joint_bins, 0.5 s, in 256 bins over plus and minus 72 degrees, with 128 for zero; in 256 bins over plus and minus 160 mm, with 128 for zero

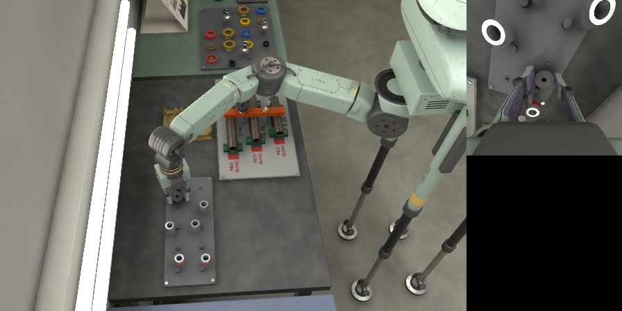R joints 23 101 -95 69 -78 89 113, 845 123 28, 0 0 -100, 93 38 0, 35. Torso joints 620. Base. Camera 717 838 1165, -3 -60 -80, -100 6 -1

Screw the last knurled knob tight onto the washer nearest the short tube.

128 129 129 128 129 129 126 0 128 128 128 128
